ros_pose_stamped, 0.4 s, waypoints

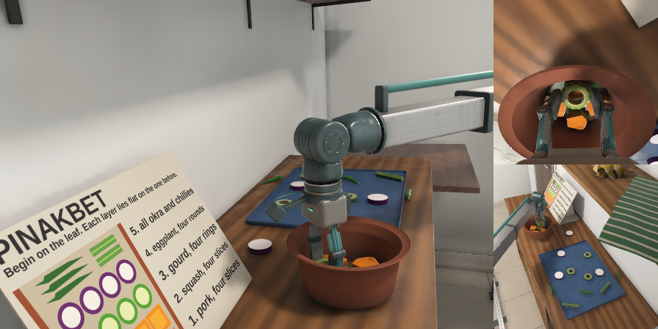R 820 -542 61, 0 0 -100, -62 -79 0, 50. Base. Camera 1489 -303 447, -84 -48 -26, -48 87 -8
pose: {position: {x: 0.8196, y: -0.5417, z: 0.0612}, orientation: {x: -0.945, y: 0.326, z: 0.003, w: 0.002}}
gripper: {position: 0.0501}
base: {forward: 0.0000, left: 0.0000, turn_left: 0.000}

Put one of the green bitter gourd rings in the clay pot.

pose: {position: {x: 0.8196, y: -0.5418, z: 0.0512}, orientation: {x: -0.945, y: 0.326, z: 0.002, w: 0.001}}
gripper: {position: 0.0483}
base: {forward: -0.0001, left: 0.0000, turn_left: 0.000}
